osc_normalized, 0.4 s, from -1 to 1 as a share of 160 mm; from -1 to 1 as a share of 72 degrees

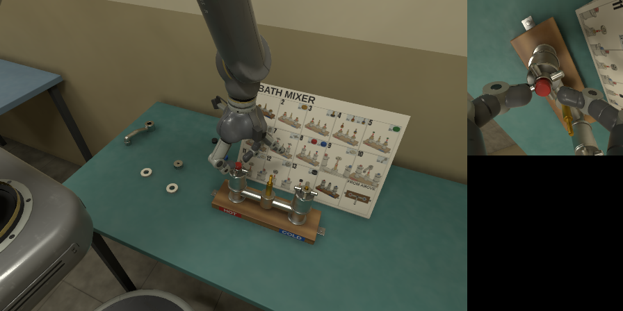R 496 -149 164, -1 0 -100, 91 -41 -1, 27, tips 0 -27 158, 30 124 158, 0 24 160, -30 119 162. Camera 72 -367 661, 62 34 -70, 49 -87 1

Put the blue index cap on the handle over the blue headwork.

[0.000, 0.000, 0.050, 0.000, 0.000, 0.000, 0.64, 0.000, 0.000, 0.000, 0.000, 0.000, 0.000, 0.000, 0.000, 0.000, 0.000, 0.013, -0.007]
